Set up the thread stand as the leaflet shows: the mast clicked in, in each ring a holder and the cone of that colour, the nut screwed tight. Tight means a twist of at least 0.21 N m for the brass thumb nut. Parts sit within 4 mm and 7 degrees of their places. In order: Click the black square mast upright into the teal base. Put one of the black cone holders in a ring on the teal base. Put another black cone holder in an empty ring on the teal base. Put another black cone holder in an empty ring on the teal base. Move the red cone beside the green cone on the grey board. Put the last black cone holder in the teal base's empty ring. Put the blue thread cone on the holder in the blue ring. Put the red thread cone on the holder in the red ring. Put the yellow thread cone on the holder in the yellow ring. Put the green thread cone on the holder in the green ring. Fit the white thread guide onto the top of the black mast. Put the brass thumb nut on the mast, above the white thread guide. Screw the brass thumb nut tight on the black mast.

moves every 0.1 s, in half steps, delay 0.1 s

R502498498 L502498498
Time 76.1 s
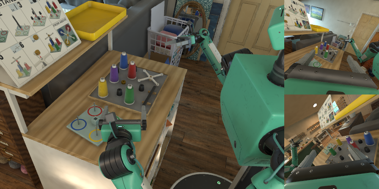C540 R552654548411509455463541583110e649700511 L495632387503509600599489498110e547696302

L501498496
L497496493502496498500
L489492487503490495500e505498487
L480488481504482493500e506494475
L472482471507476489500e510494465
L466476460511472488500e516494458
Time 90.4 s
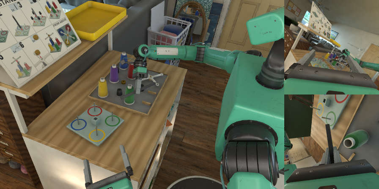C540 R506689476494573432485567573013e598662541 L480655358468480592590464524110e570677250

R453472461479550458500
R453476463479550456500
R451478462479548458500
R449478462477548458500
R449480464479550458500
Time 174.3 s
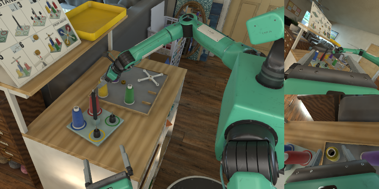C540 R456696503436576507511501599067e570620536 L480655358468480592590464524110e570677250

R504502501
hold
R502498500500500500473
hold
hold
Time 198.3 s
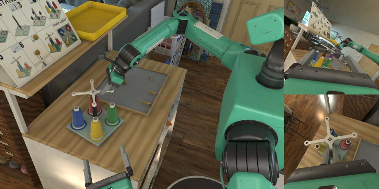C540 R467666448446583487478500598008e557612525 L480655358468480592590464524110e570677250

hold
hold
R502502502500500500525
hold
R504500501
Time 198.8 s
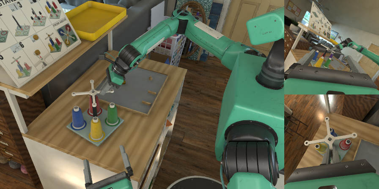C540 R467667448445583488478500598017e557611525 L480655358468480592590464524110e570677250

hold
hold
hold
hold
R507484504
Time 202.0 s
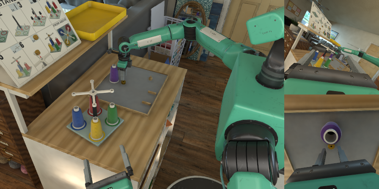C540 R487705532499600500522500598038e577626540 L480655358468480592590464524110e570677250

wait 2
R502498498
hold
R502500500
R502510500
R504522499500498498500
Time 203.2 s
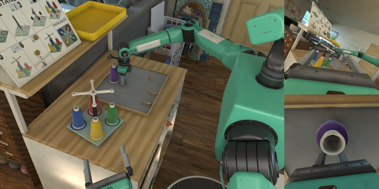C540 R487714532500600500521500598038e575630539 L480655358468480592590464524110e570677250

hold
hold
R502498500500500500461
hold
hold
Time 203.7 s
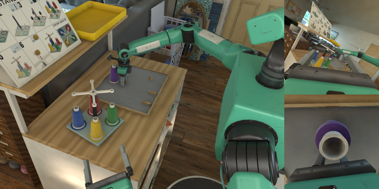C540 R487715532500600500521500598035e575630539 L480655358468480592590464524110e570677250

R502498498
hold
hold
R502484498
R501468494500496500500
R495448476500480500500e494472499 Le496500499
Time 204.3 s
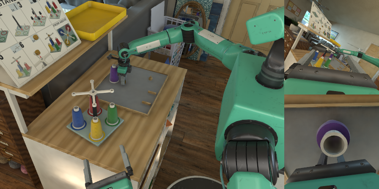C540 R487713531500600500520500598027e575630539 L480655358468480592590464524110e570677250

R492434455500462500500
R488430436500448500500
R486430425500438500500
R484436425500436500500
R484440425500436500500
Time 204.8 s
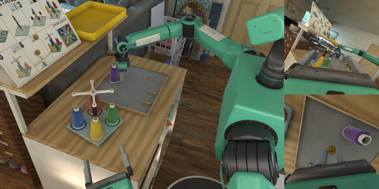C540 R484696516500600501477499597027e573622538 L480655358468480592590464524110e570677250

R483442422500434500500
R482442424500436500500
R480442424498436500500e458472468
R480446424498434500500
R478448425500434500500
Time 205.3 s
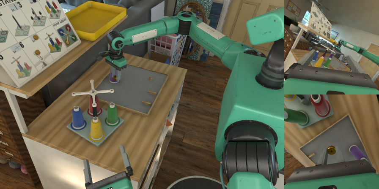C540 R478680495500600501424499566027e564615532 L480655358468480592590464524110e570677250

R478448425500436500500
R476448425500436500500
R476452427500436500500
R476454427500436500500
R476454427498436500500
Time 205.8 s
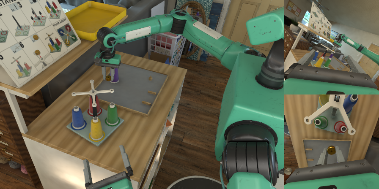C540 R471667475500600501400500510027e553609521 L480655358468480592590464524110e570677250

R472456426498434500500
R471460428500436500500
R471464428500436500500e459484437
R472468432500440500500
R476478443500448502500
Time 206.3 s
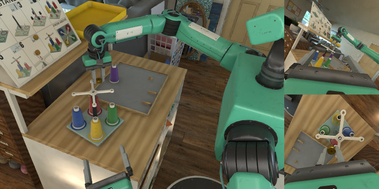C540 R462656454501600500413501450027e542605506 L480655358468480592590464524110e570677250

R481492457500460502500
R491504477500476500500
R498510489500490500500
hold
hold
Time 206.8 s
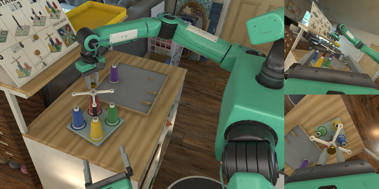C540 R458656446500600501429501430027e536605497 L480655358468480592590464524110e570677250

hold
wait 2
R503498503
R503498505500498500500
hold
hold
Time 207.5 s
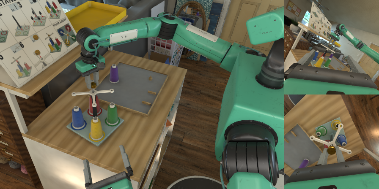C540 R459656446500600501429501429027e536606497 L480655358468480592590464524110e571677250

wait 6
R502508500498500502500
R502516502
R502520502
R502520502
R504518501
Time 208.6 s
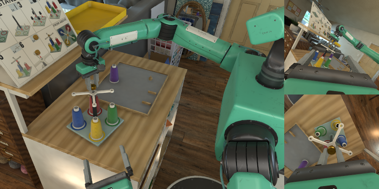C540 R458659446500600500429499429027e536608498 L480655358468480592590464524110e571677250

R504514501
hold
hold
R504500501500546500500
R504500501500592500500
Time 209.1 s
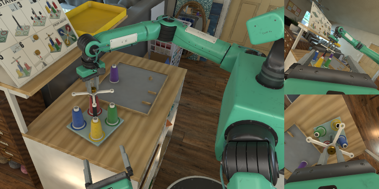C540 R458663446499600500429499429027e536609498 L480655358468480592590464524110e571677250

R504500501498610500500
R504500501498610500500
R504500501500608500500e499488494
R504500501500610500500
R504500501500612500500
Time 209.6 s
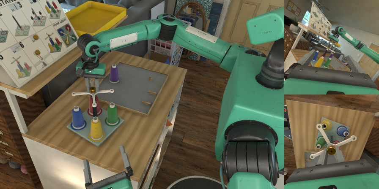C540 R458663446500600500401500517027e536607498 L480655358468480592590464524110e570677250

R503500503500608500500
R504500501500608500500
R504500501500610500500
R502500500500610500500
R502500502500608500500e500486492
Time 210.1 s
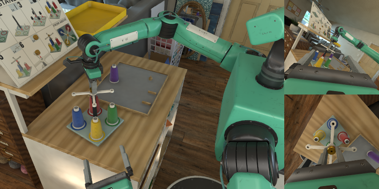C540 R459663446499600500466500594027e537604497 L480655358468480592590464524110e570677250

R503500503500608500500
R504500501500610502500
R502500502500610500500
R502500502498610500500
R503500503498608500500
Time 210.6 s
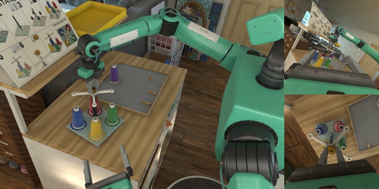C540 R458663446499600500563500577027e537600496 L480655358468480592590464524110e570677250

R503500503500610500500
R502500502500610500500e501480488
R503500503500610500500
R503500503500610500500
R503500503500600500500
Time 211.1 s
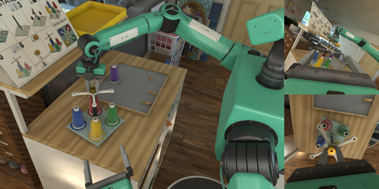C540 R458663446499600500599500485026e538595494 L480655358468480592590464524110e570677250

R503500503500562500500
R503500503500524500500
hold
hold
R503500503500498500513
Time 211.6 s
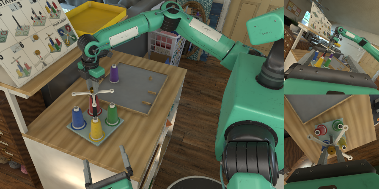C540 R458663446499600500580500440026e538593493 L480655358468480592590464524110e570677250

hold
hold
hold
R502496500500492502500
R502496500500452502500
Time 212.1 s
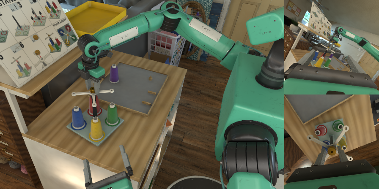C540 R458663446500600500580500440039e538593493 L480655358468480592590464524110e570677250

R504498501500408500500
R504500501500390500500
R504498501500386500500
R504498501502384500500
R502498500502384502500
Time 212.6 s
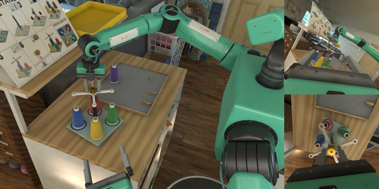C540 R458663446500600499599500514039e538597495 L480655358468480592590464524110e570677250

R502498500500384500500
R502498502500386500500e496514499
R504500501500384500500
R504498501500386502500
R504498501500386502500
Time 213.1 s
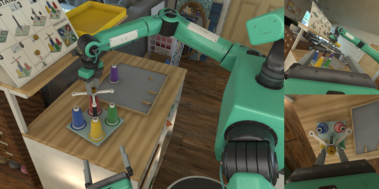C540 R458663446500600500533500594039e537602497 L480655358468480592590464524110e570677250

R502498502500386500500
R502498502502384500500
R502500500500384500500
R504498501500386500500e498508500
R504498501500388502500
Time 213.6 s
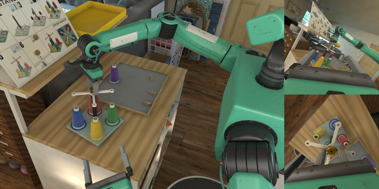C540 R458663446500600500431500573039e536606498 L480655358468480592590464524110e570677250

R504498501500386502500
R504500501500386500500
R502498500502386500500
R502496500500384500500
R504498501500386500500
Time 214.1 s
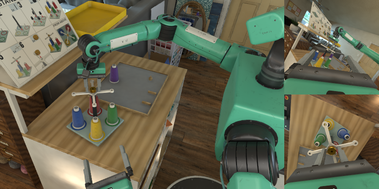C540 R458663446499600500403499474039e536608498 L480655358468480592590464524110e571677250

R503500503500386500500
R502498500500384500500
R502498500500394500500e499502496
R502498500502434502500
R502496500502476502460
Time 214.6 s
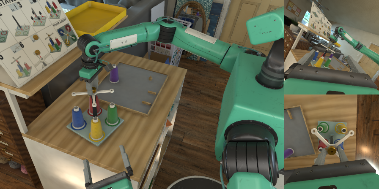C540 R458663446500600499475499403039e536611498 L480655358468480592590464524110e570677250

hold
hold
hold
R503498503500508500500
R503498503498550500500
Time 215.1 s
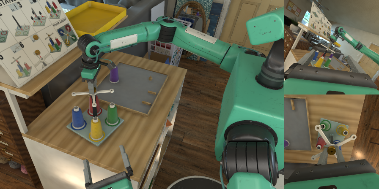C540 R458663446499600500486500401026e536610498 L480655358468480592590464524110e570677250

R504498501498594500500
R504498501500612500500
R504498501498614500500
R503498503498614500500
R503498503498616500500
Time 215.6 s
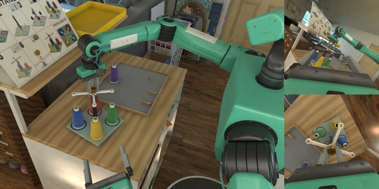C540 R458663446499600500419499441026e536609498 L480655358468480592590464524110e570677250

R503498503500618500500
R503498503500616500500e499486494
R504498501500616500500
R504498501500616500500
R503498503500616500500
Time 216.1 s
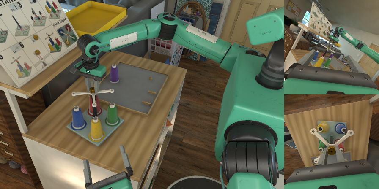C540 R458663446499600500410500545026e536606498 L480655358468480592590464524110e570677250

R503498503500616500500
R503498503500616500500
R503498503500616500500
R503498503500614500500e500484492
R504498501500616500500
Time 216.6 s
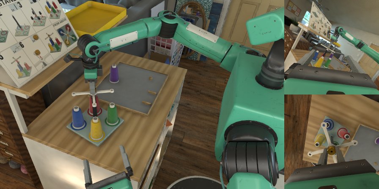C540 R458663446500600500499500600026e537604497 L480655358468480592590464524110e570677250

R504498501500618500500
R503498503500618500500
R503498503500614500500
R504498501500614502500
R504498501500614502500
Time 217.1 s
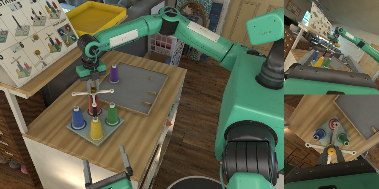C540 R458663446500600500589500546026e537599496 L480655358468480592590464524110e570677250

R503498503498618500500e501480488
R503498503498616500500
R504498501500608500500
R503498503500566500500
R503498503500524500500
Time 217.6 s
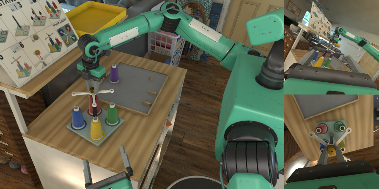C540 R458663446499600500583500445026e538594494 L480655358468480592590464524110e570677250

hold
hold
R503498503500500500513
hold
hold
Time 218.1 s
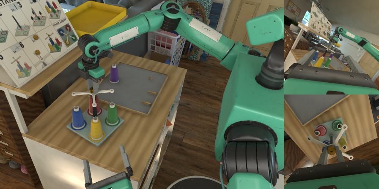C540 R458663446499600499577500436030e538593493 L480655358468480592590464524110e570677250

hold
R502498498500492500500
R502496498500450500500
R502496500500408500500
R502498502500388502500
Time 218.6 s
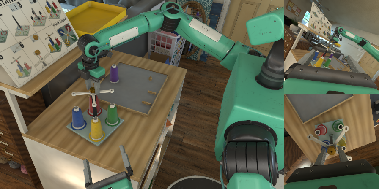C540 R458663446500600500586500449039e538594494 L480655358468480592590464524110e570677250

R503500503500384502500
R504498501502386500500
R502498498502386500500
R502498498500384500500
R502498502500384500500
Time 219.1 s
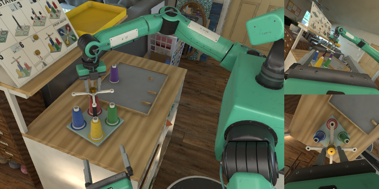C540 R458663446500600500586500551039e537599496 L480655358468480592590464524110e570677250

R503498503500386500500e498512502
R504500501500384502500
R504498501500386502500
R503498503500384500500
R502498502500384500500
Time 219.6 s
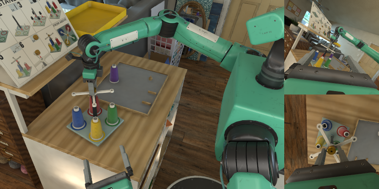C540 R458663446499600500494500600039e537603497 L480655358468480592590464524110e570677250

R502500500500384500500
R502498500500384502500
R504498501500384500500
R504498501502384500500e497504495
R502498500500384502500
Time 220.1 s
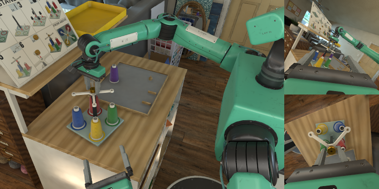C540 R458663446500600499408500540039e536607498 L480655358468480592590464524110e570677250

R502496500500386500500
R503498503500384500500
R504498501500386500500
R504500501500384500500
R502498500500384500500
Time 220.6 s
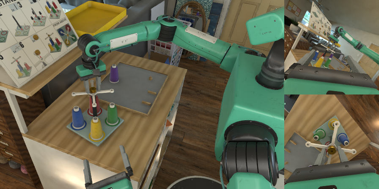C540 R458663447499600499422499437039e536609499 L480655358468480592590464524110e570677250

R502498500500394502500
R502498500500432502500
R504498501502476500460
hold
hold
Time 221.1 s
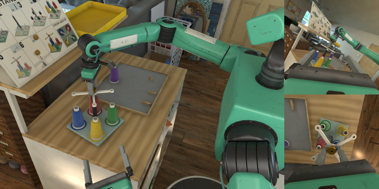C540 R458663446499600500486499401031e536611499 L480655358468480592590464524110e570677250

hold
R503498503498508500500
R503498503498550500500
R502498500500594500500e501492496
R502498502500612500500
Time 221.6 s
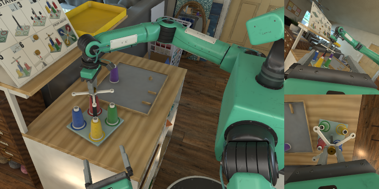C540 R458663446499600500470499405027e536611499 L480655358468480592590464524110e570677250

R503498503500614500500
R503498503500616500500
R503498503500614500500
R503498503500618500500e499484494
R503498503500618500500
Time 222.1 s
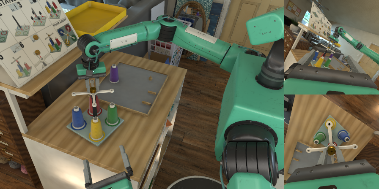C540 R458663446500600500402500480027e536609498 L480655358468480592590464524110e570677250

R503498503500616500500
R503498503500616500500
R503498503500616500500
R503498503500616500500
R503498503500616502500
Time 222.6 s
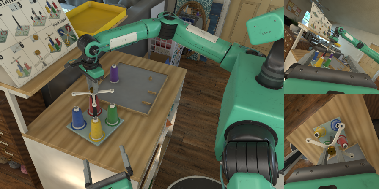C540 R458663446500600500438500579027e536605498 L480655358468480592590464524110e570677250

R503498503500616502500
R503498503498618500500
R503498503498616500500e500484492
R504498501500616500500
R504498501500616500500
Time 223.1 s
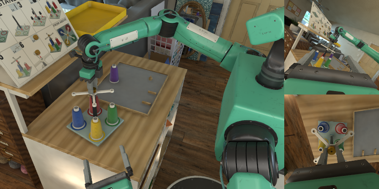C540 R458663446499600499542501591027e537602497 L480655358468480592590464524110e570677250

R503498503498618500500
R503498503500616500500
R503498503500614500500
R504498501500616500500
R504498501500618500500
